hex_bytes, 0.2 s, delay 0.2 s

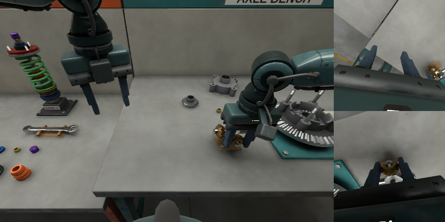R 192 326 255, 0 100 0, -100 0 -1, 42. L -129 207 273, 0 100 0, 89 0 46, 58. Base. Camera 374, 0 64 77, 100 0 0

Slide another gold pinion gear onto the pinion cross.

8018007FC800800800B668008008008008008007A1800800800
